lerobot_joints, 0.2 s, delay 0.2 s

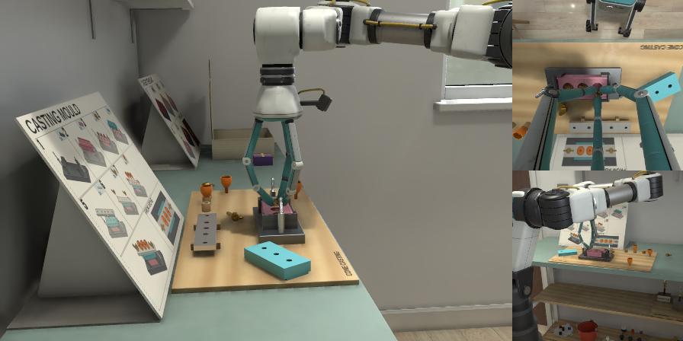R joints 104 37 -96 124 94 -85 18, 500 -65 75, 0 0 -100, 38 92 0, 8, tips 0 -9 199, 8 6 199, -11 7 199. Torso joints 283. Base. Camera 473 851 334, 7 -97 -22, -100 -7 -2
{"j1.pos": 103.7, "j2.pos": 37.0, "j3.pos": -96.5, "j4.pos": 123.5, "j5.pos": 94.4, "j6.pos": -85.3, "j7.pos": 18.5, "grip.pos": 5, "thumb_x.pos": 0.0, "thumb_y.pos": -8.5, "thumb_z.pos": 198.8, "index_x.pos": 8.4, "index_y.pos": 6.1, "index_z.pos": 198.7, "middle_x.pos": -11.0, "middle_y.pos": 6.8, "middle_z.pos": 199.3, "t1.pos": 283.0, "forward.pos": 0.0, "left.pos": 0.0, "turn_left.pos": 0.0}

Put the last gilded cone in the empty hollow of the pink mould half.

{"j1.pos": 102.3, "j2.pos": 37.4, "j3.pos": -97.5, "j4.pos": 124.1, "j5.pos": 92.3, "j6.pos": -84.3, "j7.pos": 18.8, "grip.pos": 0, "thumb_x.pos": 0.0, "thumb_y.pos": -2.8, "thumb_z.pos": 196.7, "index_x.pos": -3.3, "index_y.pos": 3.5, "index_z.pos": 194.7, "middle_x.pos": 3.6, "middle_y.pos": 0.0, "middle_z.pos": 193.9, "t1.pos": 283.0, "forward.pos": 0.0, "left.pos": 0.0, "turn_left.pos": 0.0}
